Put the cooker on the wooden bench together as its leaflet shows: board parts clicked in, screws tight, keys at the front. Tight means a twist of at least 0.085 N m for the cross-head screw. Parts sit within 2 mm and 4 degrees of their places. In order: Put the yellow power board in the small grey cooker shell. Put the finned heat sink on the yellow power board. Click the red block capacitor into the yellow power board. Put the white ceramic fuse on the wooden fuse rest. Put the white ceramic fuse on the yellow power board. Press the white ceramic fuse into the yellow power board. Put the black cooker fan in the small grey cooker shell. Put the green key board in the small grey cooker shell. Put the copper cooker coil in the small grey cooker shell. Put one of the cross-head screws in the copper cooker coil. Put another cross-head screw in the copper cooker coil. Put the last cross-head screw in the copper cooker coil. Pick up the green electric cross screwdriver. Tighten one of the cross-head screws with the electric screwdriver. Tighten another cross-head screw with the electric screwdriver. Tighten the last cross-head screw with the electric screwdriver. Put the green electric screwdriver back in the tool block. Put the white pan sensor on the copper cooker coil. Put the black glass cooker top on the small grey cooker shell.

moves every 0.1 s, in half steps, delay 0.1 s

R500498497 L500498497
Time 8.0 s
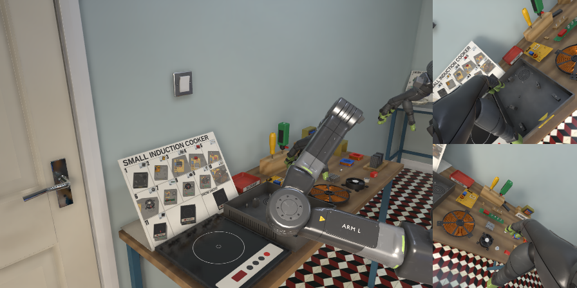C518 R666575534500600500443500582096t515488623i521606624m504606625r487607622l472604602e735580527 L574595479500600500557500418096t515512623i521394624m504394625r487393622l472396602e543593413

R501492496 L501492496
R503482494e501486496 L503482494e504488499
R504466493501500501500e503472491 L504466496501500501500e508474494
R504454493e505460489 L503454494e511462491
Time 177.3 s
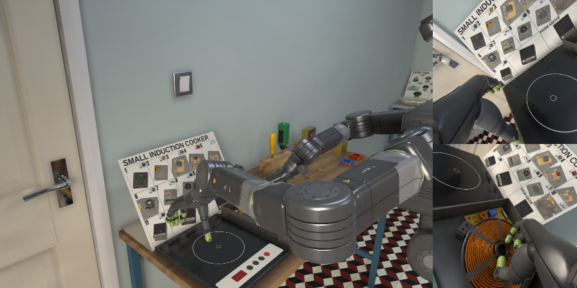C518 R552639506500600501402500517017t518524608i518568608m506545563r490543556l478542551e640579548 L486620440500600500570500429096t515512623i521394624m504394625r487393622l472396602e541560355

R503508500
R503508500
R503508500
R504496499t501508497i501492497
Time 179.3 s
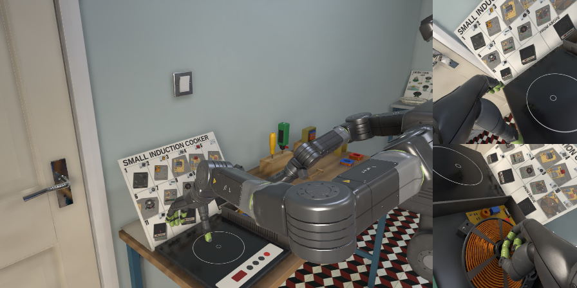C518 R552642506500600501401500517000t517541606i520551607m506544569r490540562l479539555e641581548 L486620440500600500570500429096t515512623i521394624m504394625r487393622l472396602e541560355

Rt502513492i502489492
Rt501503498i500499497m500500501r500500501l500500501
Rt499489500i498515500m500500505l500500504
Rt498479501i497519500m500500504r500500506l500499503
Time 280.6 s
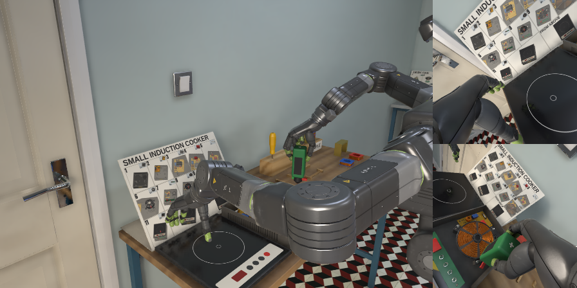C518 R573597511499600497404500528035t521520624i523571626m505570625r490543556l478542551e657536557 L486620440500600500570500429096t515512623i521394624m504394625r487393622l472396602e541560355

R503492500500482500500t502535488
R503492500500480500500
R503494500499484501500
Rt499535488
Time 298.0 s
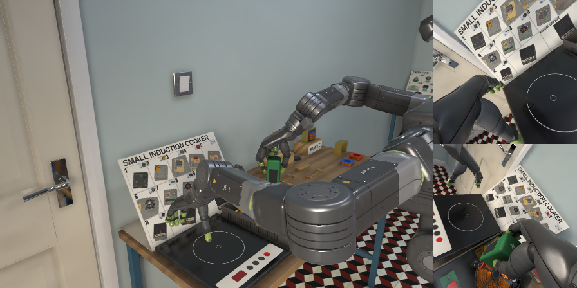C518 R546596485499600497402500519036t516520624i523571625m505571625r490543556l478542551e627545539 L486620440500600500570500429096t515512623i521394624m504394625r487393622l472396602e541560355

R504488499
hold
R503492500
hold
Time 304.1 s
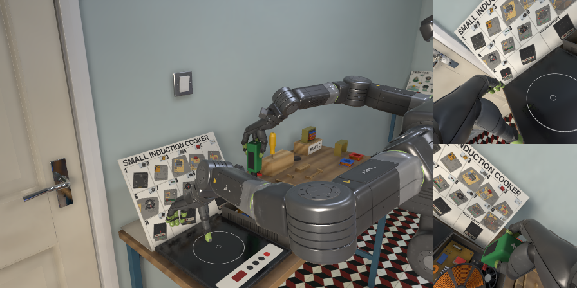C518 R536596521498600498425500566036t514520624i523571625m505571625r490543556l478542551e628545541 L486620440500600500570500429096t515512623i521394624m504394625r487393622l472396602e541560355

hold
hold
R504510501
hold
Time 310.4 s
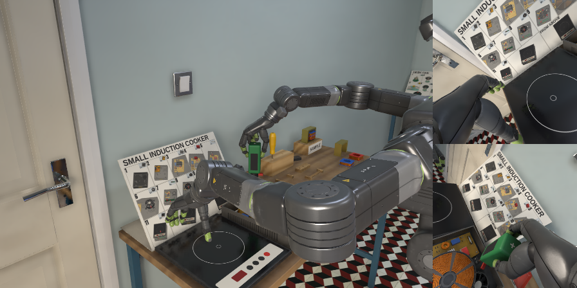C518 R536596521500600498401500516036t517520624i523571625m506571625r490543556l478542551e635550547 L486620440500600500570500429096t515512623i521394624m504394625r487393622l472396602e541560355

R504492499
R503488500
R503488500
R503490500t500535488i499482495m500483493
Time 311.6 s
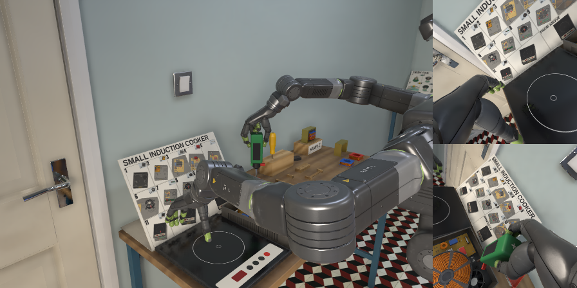C518 R539587525500600498402500518036t514520624i524571625m507572626r490543556l478542551e637546548 L486620440500600500570500429096t515512623i521394624m504394625r487393622l472396602e541560355

R574490585500516500500
R575496586500516500500t504535488i498483495
R574498585499516499500e574502533
R574496585499518499500e574496527
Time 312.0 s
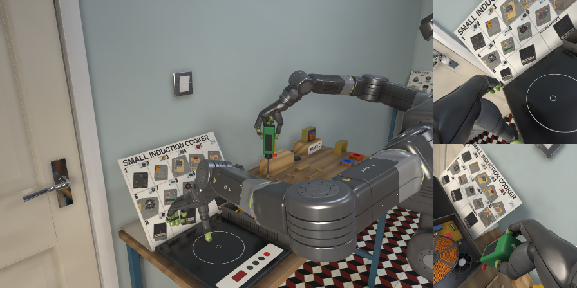C518 R555585545499600497405500531036t514520624i524571625m507572626r490543556l478542551e655546559 L486620440500600500570500429096t515512623i521394624m504394625r487393622l472396602e541560355

R574494585500518500500e573498523
R575494583500516500500e573504520
R575496586501516499500e571506516
R574496585501516499500e567506511
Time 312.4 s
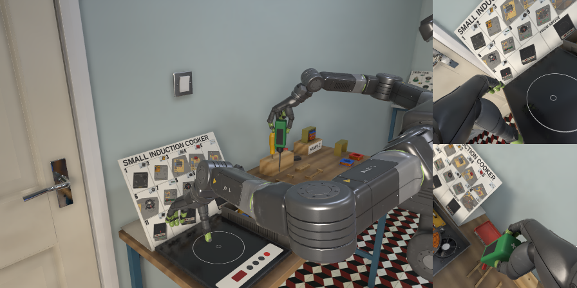C518 R570586562499600497409500542036t514520624i524571625m507572626r490543556l478542551e671546563 L486620440500600500570500429096t515512623i521394624m504394625r487393622l472396602e541560355

R570494586500518500500t505535488e562502507
R563498591500518500500e551504505
R550496598500518500500e534504502
R533498604500518500500e510504501
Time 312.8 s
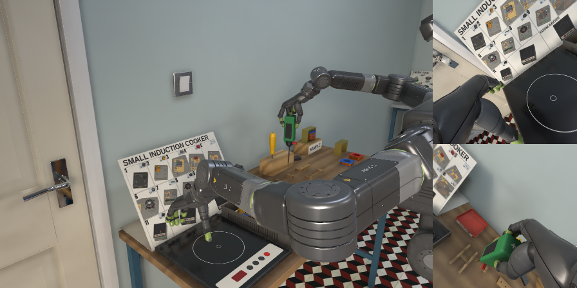C518 R580585579499600498415500552036t515520624i524571625m507572625r490543556l478542551e680547564 L486620440500600500570500429096t515512623i521394624m504394625r487393622l472396602e541560355

R519496610500518500500
R508496610501516499500
R502496610500516500500
R501496606501516501500
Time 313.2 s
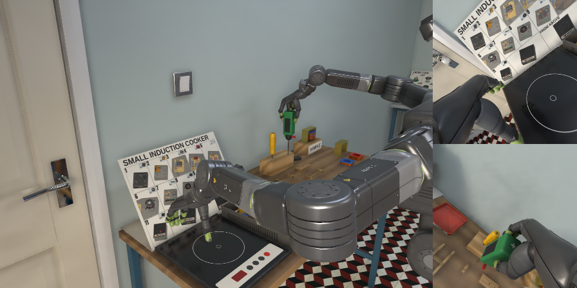C518 R583586604499600497422501563036t515520624i524571625m507572625r490543556l478542551e676548564 L486620440500600500570500429096t515512623i521394624m504394625r487393622l472396602e541560355

R502494602501516501500
R502494588503514500500
R501496565503512500500
R499496535
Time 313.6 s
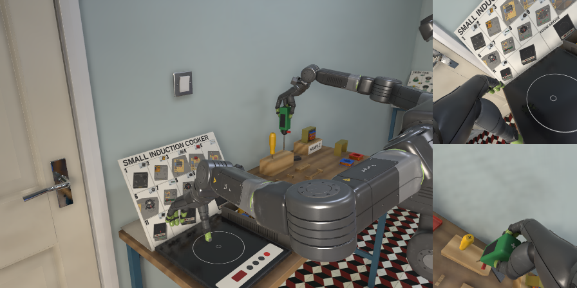C518 R583585621499600497428501570036t515520624i524571625m507572625r490543556l478542551e667549563 L486620440500600500570500429096t515512623i521394624m504394625r487393622l472396602e541560355

R500494511
hold
hold
R504498499
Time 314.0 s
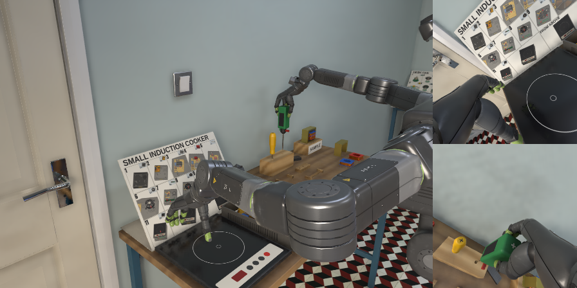C518 R583585624499600498430500571036t515520624i524571625m507572625r490543556l478542551e663549562 L486620440500600500570500429096t515512623i521394624m504394625r487393622l472396602e541560355

R503502500
R504506501500502500500
R504506501
R506506500500502503500
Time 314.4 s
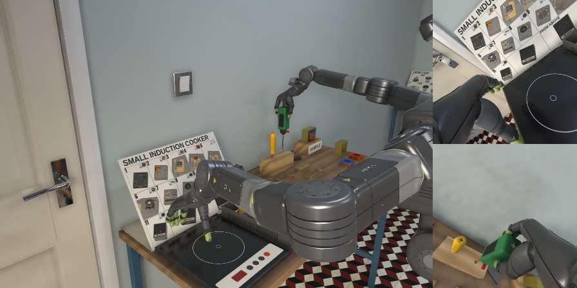C518 R583587625499600498430500572036t515520624i524571625m507572625r490543556l478542551e663549562 L486620440500600500570500429096t515512623i521394624m504394625r487393622l472396602e541560355

R504506499500502503500
R504506499
R501506499500502500500
R503506500
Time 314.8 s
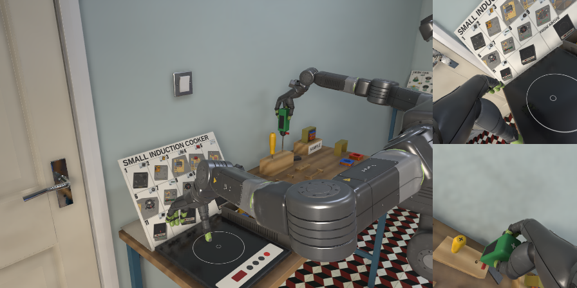C518 R583589625498600498431499572036t515520624i524571625m507572625r490543556l478542551e664550562 L486620440500600500570500429096t515512623i521394624m504394625r487393622l472396602e541560355

R503506500
R503506500
R503506500
R504506499
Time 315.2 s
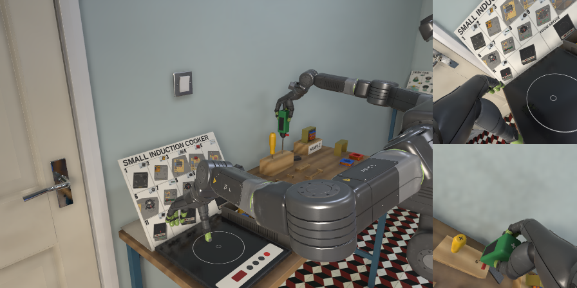C518 R583591625498600498432500573036t515520624i524571625m507572625r490543556l478542551e664552562 L486620440500600500570500429096t515512623i521394624m504394625r487393622l472396602e541560355

R503502497
hold
hold
R503512500e501500499
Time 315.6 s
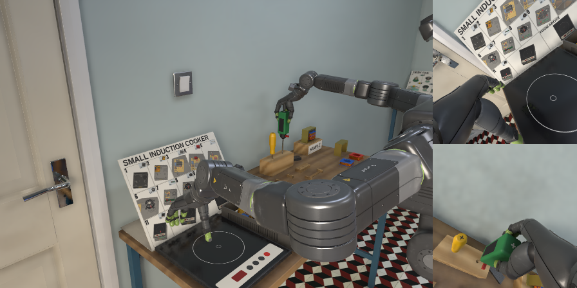C518 R583592625498600499432500573036t515520624i524571625m507572625r490543556l478542551e665552563 L486620440500600500570500429096t515512623i521394624m504394625r487393622l472396602e541560355

R503530500
R503540500
R503540500
R504536499
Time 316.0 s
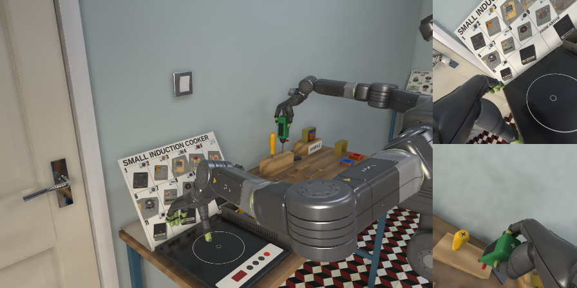C518 R583599625498600499431500573036t515520624i524571625m507571625r490543556l478542551e665554563 L486620440500600500570500429096t515512623i521394624m504394625r487393622l472396602e541560355

R504530499
R501522499
R503514500t505535488i498484496m498482493
hold
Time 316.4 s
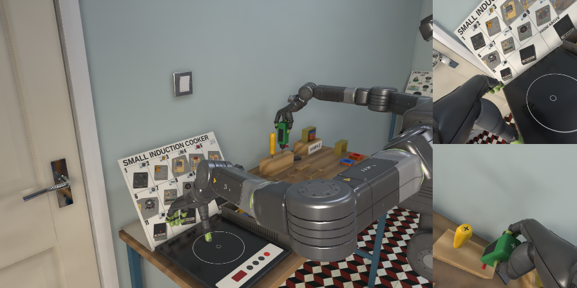C518 R583606625498600498432500573036t515520624i524571625m507571625r490543556l478542551e665558563 L486620440500600500570500429096t515512623i521394624m504394625r487393622l472396602e541560355

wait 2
R501496499t502527492i499487497m500487495
Rt500509498i500496499m500495498
Rt500499500i500501500m500501500
R504496499t500499500i500501500m500501500
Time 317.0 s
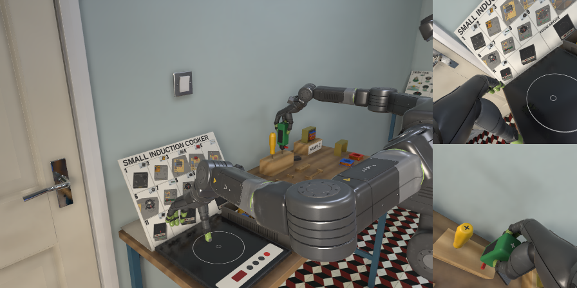C518 R583606625498600499432500573037t517519624i524572625m506572625r490543556l478542551e665558563 L486620440500600500570500429096t515512623i521394624m504394625r487393622l472396602e541560355

Rt500499500i500502500m500502500
Rt500499500i500502500m500502500
R503498500t500495500i500506500m500505500r500499501l500499501
Rt499491500i500510500m500510500r500500503l501498504
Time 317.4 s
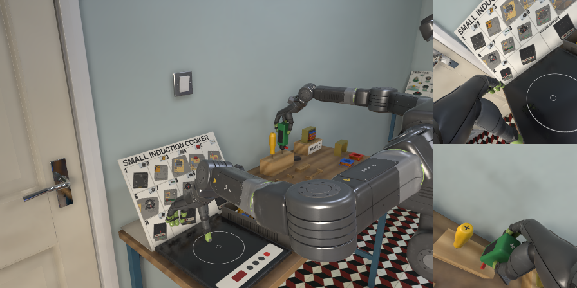C518 R583606625498600499432499573042t517517625i524574625m506574626r490543556l478542551e666558563 L486620440500600500570500429096t515512623i521394624m504394625r487393622l472396602e541560355

Ri500509500r500499504l500499503
Rt499495500r500497505l501498506
Rt499499500m501502500r500498506l500500503
Rl500500503
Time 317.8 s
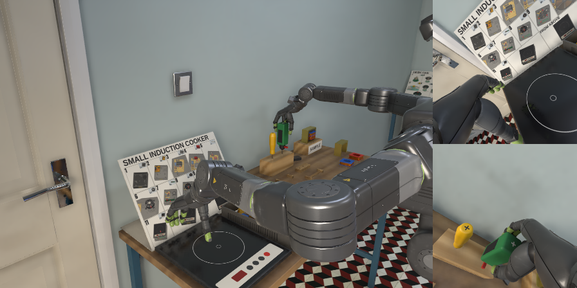C518 R583606625498600498432500573059t516509625i524584625m506583626r490542560l478540555e665558563 L486620440500600500570500429096t515512623i521394624m504394625r487393622l472396602e541560355

R503494500r500500502l500500502
R503472500r500500502
R503446500
R501418499l501500501
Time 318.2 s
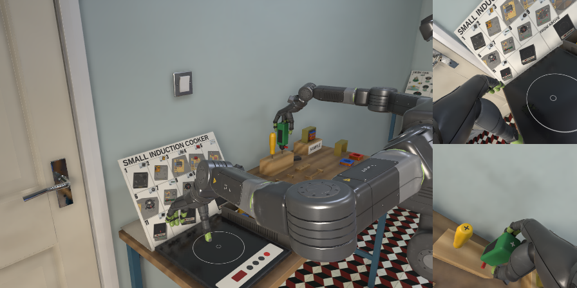C518 R583604625498600498432500573060t515509625i524584625m507584626r490540565l478540558e665557563 L486620440500600500570500429096t515512623i521394624m504394625r487393622l472396602e541560355

R503406497
R503412497l501499501e489454495
R503430500
R503460500
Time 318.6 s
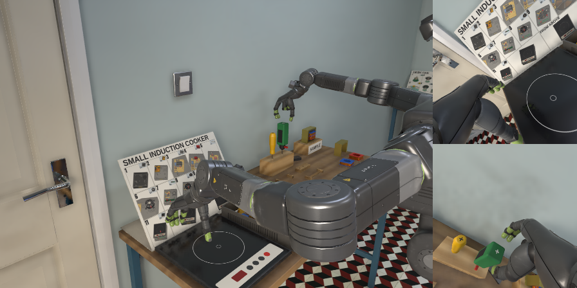C518 R583587624498600499432499573060t515509625i524584625m507584626r490541566l479539559e664550562 L486620440500600500570500429096t515512623i521394624m504394625r487393622l472396602e541560355

hold
hold
hold
hold
B500501500
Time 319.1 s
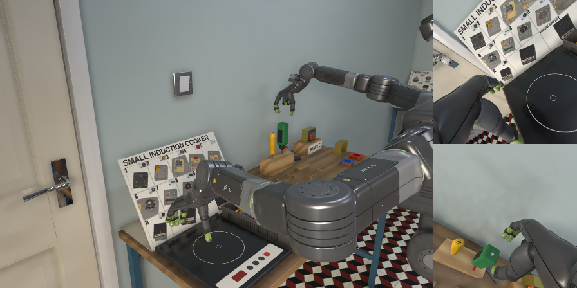C518 R583583625498600498432500573060t515509625i524584625m507584626r490540566l479539560e663547562 L486620440500600500570500429096t515512623i521394624m504394625r487393622l472396602e541560355

B496507498
B489519496
B481532493
B474543491
